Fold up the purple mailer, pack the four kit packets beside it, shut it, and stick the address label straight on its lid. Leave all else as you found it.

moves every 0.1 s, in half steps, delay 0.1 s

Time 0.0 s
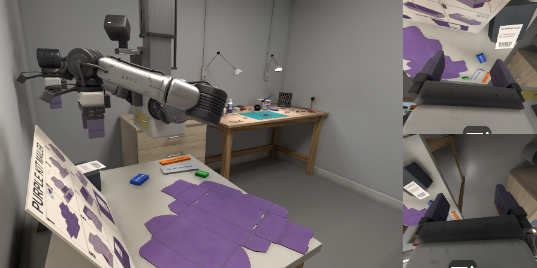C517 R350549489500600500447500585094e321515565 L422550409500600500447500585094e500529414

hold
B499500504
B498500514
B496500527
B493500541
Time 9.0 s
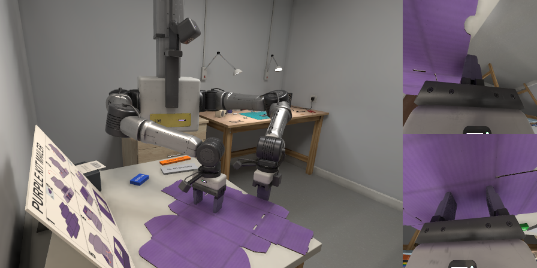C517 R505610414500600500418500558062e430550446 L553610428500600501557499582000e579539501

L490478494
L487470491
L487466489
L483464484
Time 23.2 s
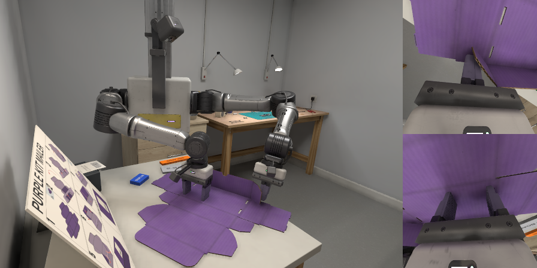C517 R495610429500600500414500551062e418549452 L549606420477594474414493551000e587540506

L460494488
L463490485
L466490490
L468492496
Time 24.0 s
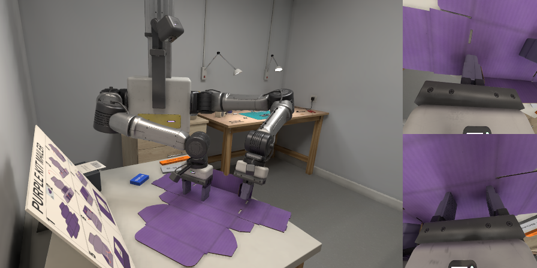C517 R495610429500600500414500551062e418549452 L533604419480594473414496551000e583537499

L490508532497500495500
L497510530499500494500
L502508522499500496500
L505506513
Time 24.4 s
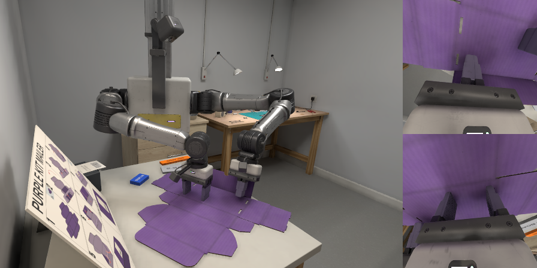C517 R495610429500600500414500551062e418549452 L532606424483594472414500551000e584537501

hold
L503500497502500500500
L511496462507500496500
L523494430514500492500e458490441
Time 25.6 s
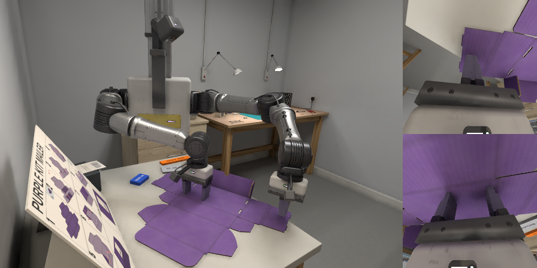C517 R495610429500600500414500551062e418549452 L563604397497600497414499551000e565542478

L533512483507500494500
hold
hold
hold
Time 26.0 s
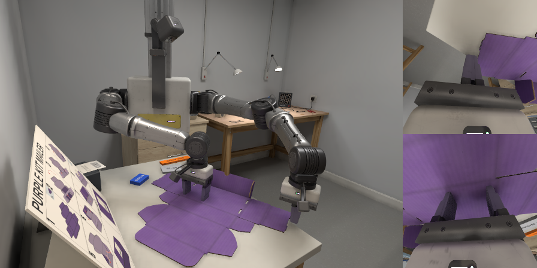C517 R495610429500600500414500551062e418549452 L567606395499600500414499551000e560545475

hold
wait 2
L503502503
hold
L500500502
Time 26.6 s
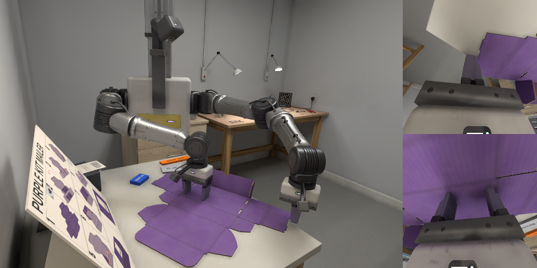C517 R495610429500600500414500551062e418549452 L567606395500600500414500551000e561545475

hold
L500502500
L502516500
L500528502
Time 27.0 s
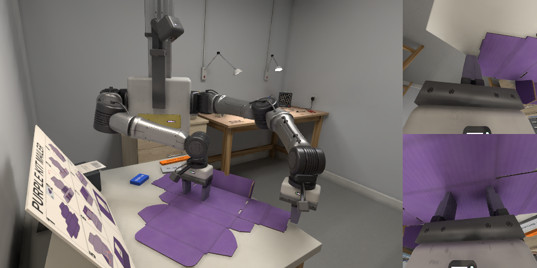C517 R495610429500600500414500551062e418549452 L567607395500600500414500551000e560545475

L495524505
L491510506
L489502507
L489500507
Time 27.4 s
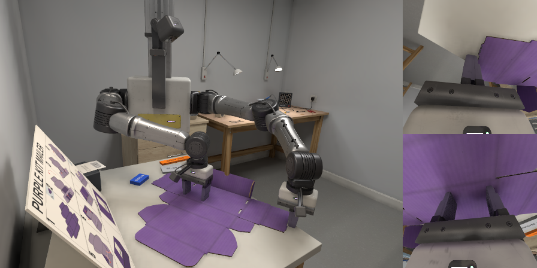C517 R495610429500600500414500551062e418549452 L566610396500600500414500551000e561546475

L493496506
L495490505
L495484505
L493478506e501476504
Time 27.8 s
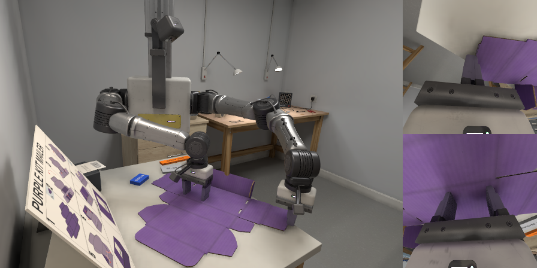C517 R495610429500600500414500551062e418549452 L565608396501600500414501551000e562545476

L488472509e505476505
L484470510e509478512
L477474514e512480513
L472476518e512476513
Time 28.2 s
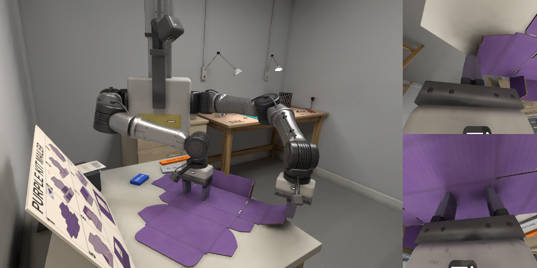C517 R495610429500600500414500551062e418549452 L563601397501600499414501550000e564540478

L466480521
L459486525
L450494531
L447498528
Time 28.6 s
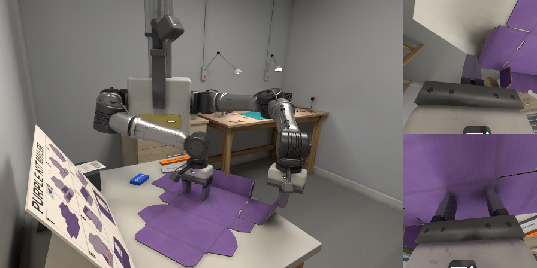C517 R496610429500600500414500551061e418549452 L556597402501600500414500551000e567535481

L461480493
L472466454
L459480430
R500522500 L445508430e414522438
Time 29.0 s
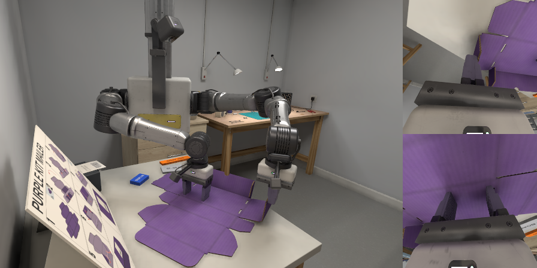C517 R496610429500600500414500551061e418549452 L548593395500600500414500551000e559535475

L447542448e425532451
L460562467e445538464
L478570487
L491558498
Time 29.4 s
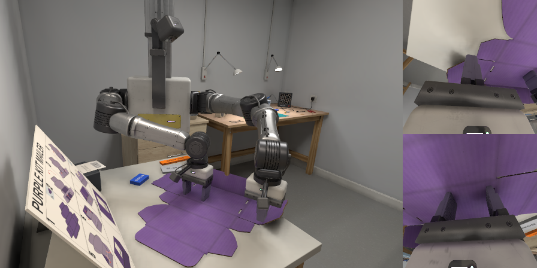C517 R496610429500600500414500551061e418549452 L540602387500600501414500551000e548540468

L499534502
hold
hold
hold
L500508502
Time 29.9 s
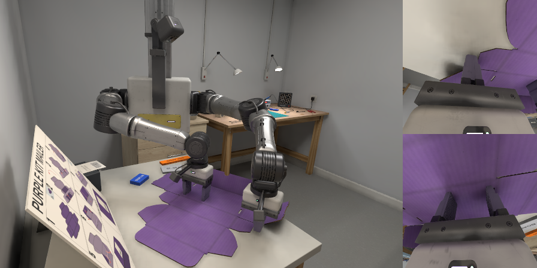C517 R496610429500600500414500551061e418549452 L539608387500600500414500551000e547545467

L499516502
L493516506
L490508509
L490504509
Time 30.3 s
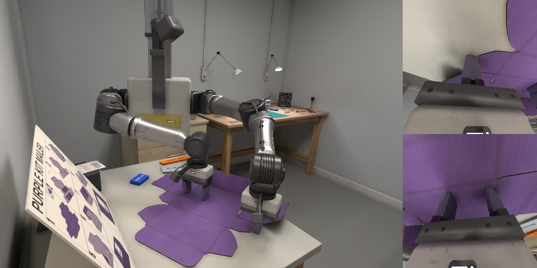C517 R496610429500600500414500551061e418550452 L538610388500600500414500551000e547546467

L491500506
L491496506
L491492506
L489488507
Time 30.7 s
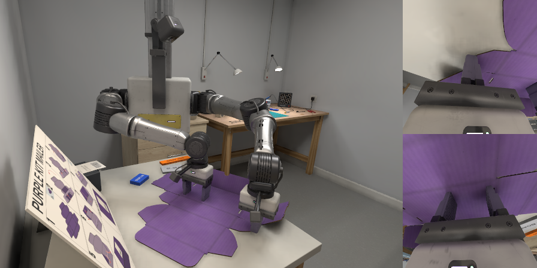C517 R496610429500600500414500551061e418550452 L537609388501600500414501551000e548545467

L488482509
L484478510
L481476513
L475478517
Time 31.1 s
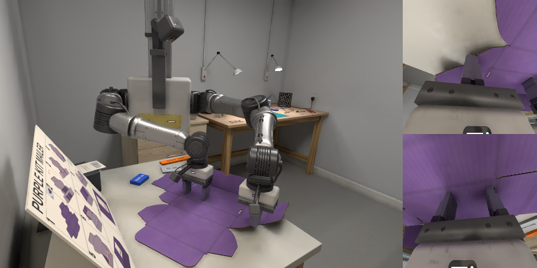C517 R496610429500600500414500551061e418550452 L536604389501600499414501551000e550541468

L470482520
L463486524e505476505
L458494527
L454502528
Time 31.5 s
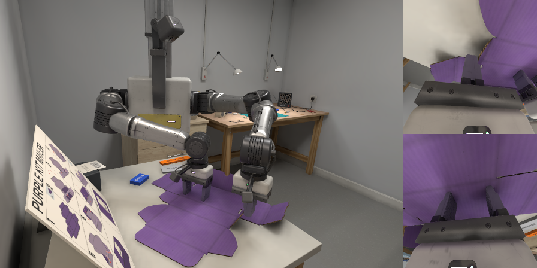C517 R496610428500600500414500551062e418549452 L530599393500600500414500551000e551536470

L461502525
L460510523
L464518522
L470526520
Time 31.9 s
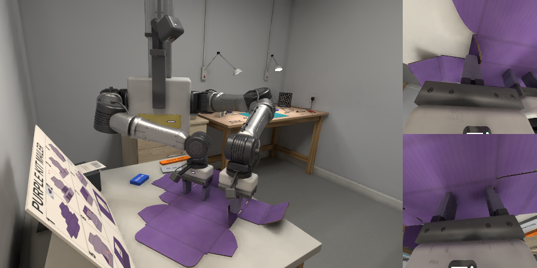C517 R496610428500600500414500551062e418549452 L522601397500600500414500551000e552535471

L477530516
L485530512
L492524508
L497516505
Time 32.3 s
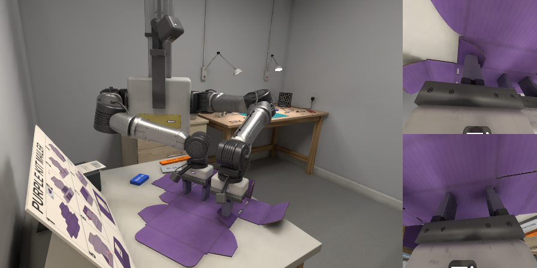C517 R496610428500600500414500551062e418549452 L518606400500600500414500551000e552537470

L500502502500500500540e496490499
L504470501500500500540e501476506
L509438504500500500540
L509434527500500500540
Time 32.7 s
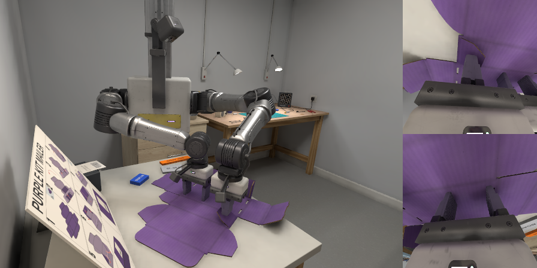C517 R496610428500600500414500551062e418549452 L519601400500600500414500551004e553533471

L509450551500500500540
L512476571500500500540
L513494573502500500540e549476545
L509504549
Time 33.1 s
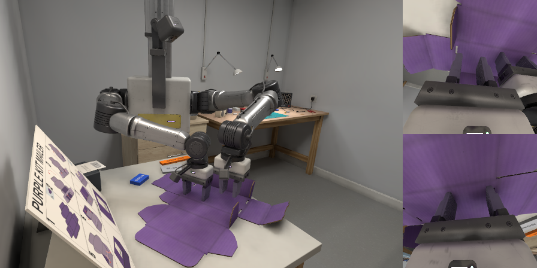C517 R496610428500600500414500551062e418549452 L521594410500600500414500551035e560528478

L503502520
hold
L500502500500500500500
hold
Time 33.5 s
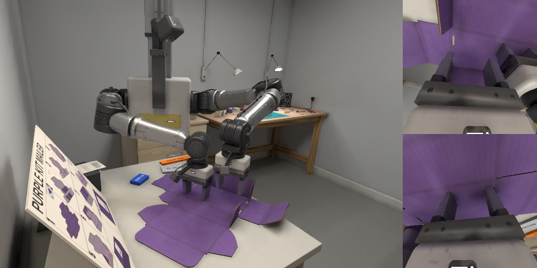C517 R496610428500600500414500551062e418549452 L522594415500600500414500551062e564526481

R500518500 L501504504498500500500
R500500500 L503512512489500507500
R499476502500500500460 L507522519479500514500
R491440515494500501460 L507530521475500515500
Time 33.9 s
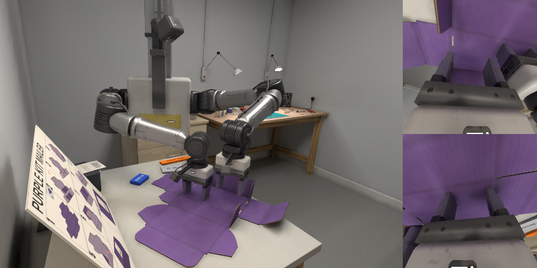C517 R496608429500600500414500551062e418549452 L522597417496600492414500551062e569528485

R482414527489502505460 L504538517478500512500
R477414541485502506500 L501548510487500507500
R483424554485500506500 L500556506
R492450572485500506460e496438509 L501550504e498518492
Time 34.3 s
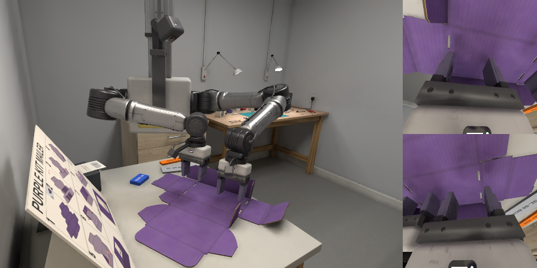C517 R492591437497599490414502551045e413535451 L523606419490598482414500551062e574533489

R504478588487500505460 L500538502e496512493
R511498598487500507464 L500522500e497508495
R509502599487502507500 L502524500500500500500e499512496
R509504601487502505500 Le500506498
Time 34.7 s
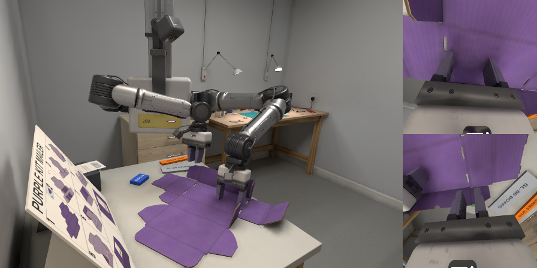C517 R493588453493598481414503551015e416528454 L523608419490598482414500551062e574534488

R508506597487500505500
R507514593487500505500
R504526581485500506500
R495550536485500506500
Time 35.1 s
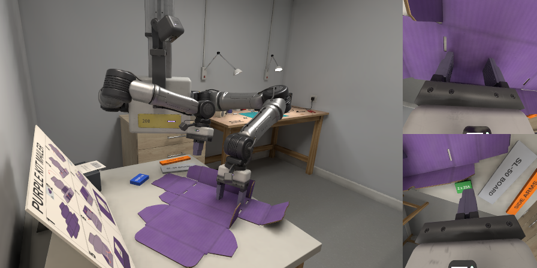C517 R495591475489595470414506551000e428523460 L523608419490598483414500551062e573533488

R483570492486500508500
R480570470489502505500
R484558471491502504500
R489534482
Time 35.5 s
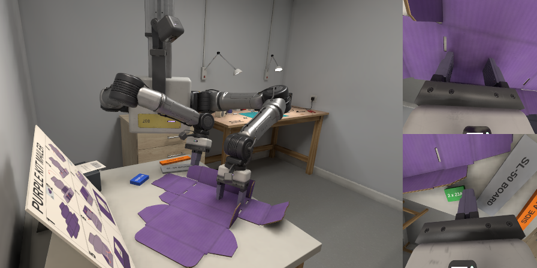C517 R493603472485591462414507551000e431527460 L523608419490598483414500551062e573533488

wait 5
R499500502
hold
hold
hold
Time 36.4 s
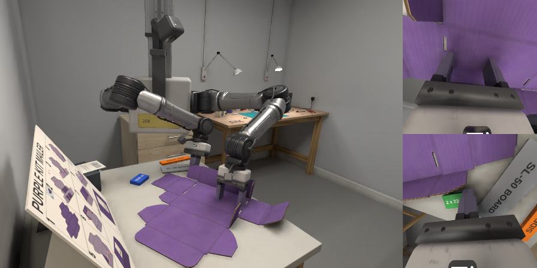C517 R492606471484591461414507551000e431529460 L523608419490598483414500551062e573533488

R488502485
R479502466
R476500457
R483500459
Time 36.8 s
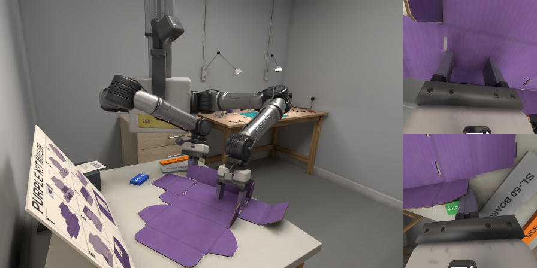C517 R489606466484591461414507551000e429529459 L523608419490598483414500551062e573533488

R492500454
R502500450
R507500449
R508500452
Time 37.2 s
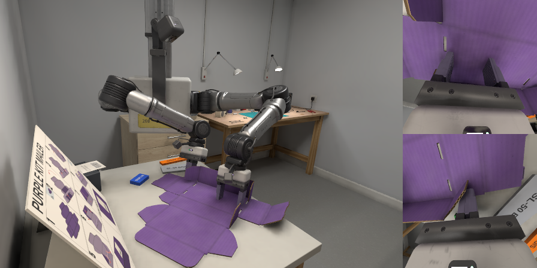C517 R489606455484591461414507551000e424529456 L523608419490598483414500551062e573533488

R506496457
R503490462
R506488467
R511488470
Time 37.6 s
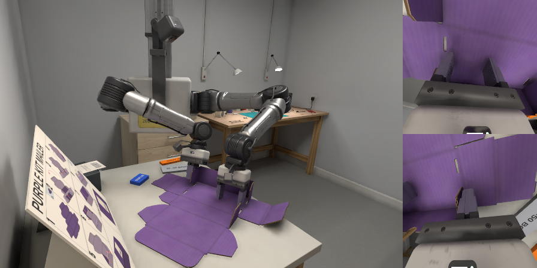C517 R490604447484591461414507551000e423530456 L523608419490598483414500551062e573533488

R518492475500498502500
R524496481501500504500
R529502491503500505500
R532506496503500505500
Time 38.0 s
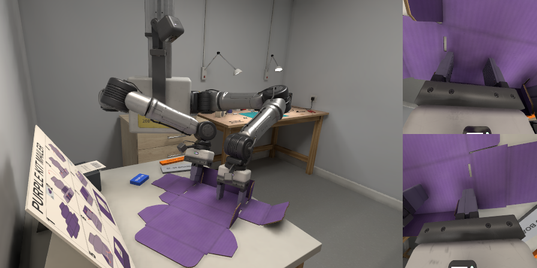C517 R495603443482591462414504551000e427532457 L523608419490598483414500551062e573533488

R530512505503500505500
R524514512501500506500
R514510513501500504500
R506506509
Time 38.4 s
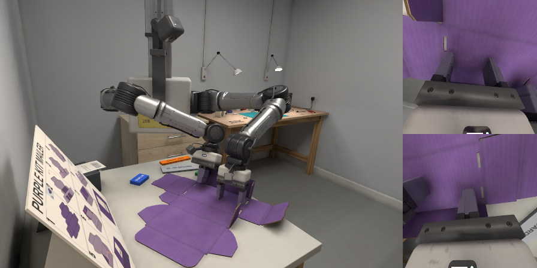C517 R500605444479591464414500551000e432534459 L523608419490598483414500551062e573534488

R501504504
R494502500502500500500
R462500489509500494500
R426500484518500489500
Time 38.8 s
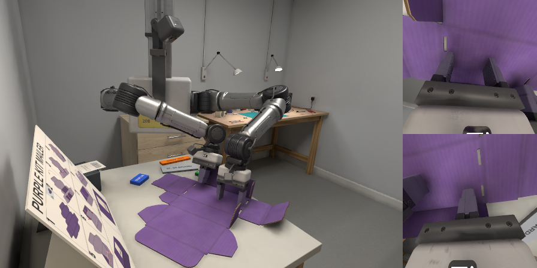C517 R500606444479591465414500551000e433535460 L523608419490598483414500551062e573534488

R403498500522500488500
R402496527524500488500
R404494545523500486500
R406494551523500486500
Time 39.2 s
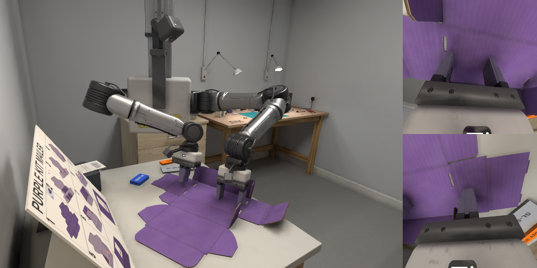C517 R478605447489598481414501551000e406533450 L523608419490598483414500551062e573534488

R409496554524500488500e389496487
R415500553522500490500
R427508544518500491500
R443514533516502492500
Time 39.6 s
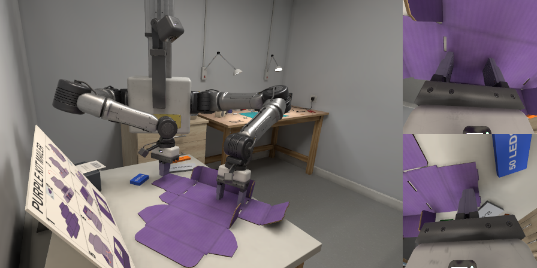C517 R463604457497600494414500551000e389533448 L523608419490598483414500551062e573534488

R468512521
R488504509504500499500
hold
hold
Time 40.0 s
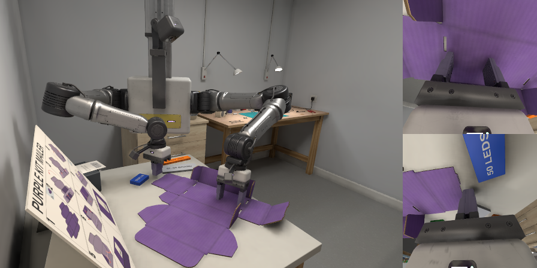C517 R457606460500600500414500551000e380535448 L523608419490598483414500551062e573534488

R500516500 L500522502
R502528500
R504526499
R507512496
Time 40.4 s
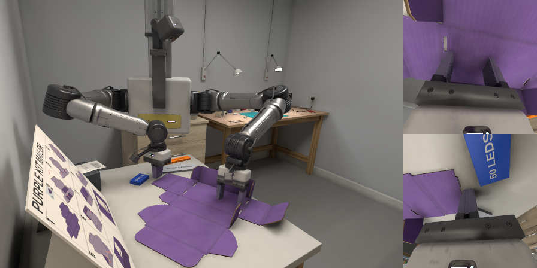C517 R458610460500600500414500551000e381538448 L523608419490598482414500551062e573534488

R509504494
R511500493
R507496496
R507490496
